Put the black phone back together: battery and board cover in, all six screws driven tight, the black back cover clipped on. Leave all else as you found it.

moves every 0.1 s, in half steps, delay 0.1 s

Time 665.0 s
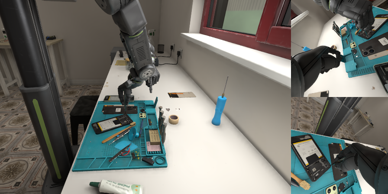C527 R478587411501600496431504572001t511532605i520546606m505546605r491535552l482534547e478484356 L505583447495600499462499592000t528435579i524411604m505467554r492468549l482469546e462491510

R496500499500586498500
R496500501502584500500
R496500501502574500500
R496500501502564500500
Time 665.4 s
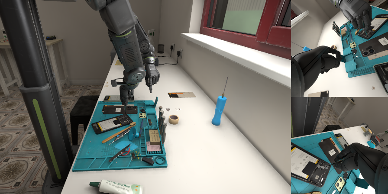C527 R478587411500600496471504596001t511532605i520546606m505546605r491535552l482534547e474482351 L505583446495600499462499592000t528435579i524411604m505467554r492468549l482469546e462491510

R496500501500552498500
R496500501500542500500
R497500504500536500500
R495500503500534500500
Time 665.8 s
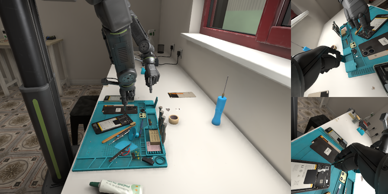C527 R478587411499600496500504600001t511532605i520546606m505546605r491535552l482534547e477479352 L505583447495600499462499592000t528435579i524411604m505467554r492468549l482469546e462491510

R496500501500534500500e518492515
R496500499500534500500e505498505
R496500501500536500500e491506494
R496500501498540498500
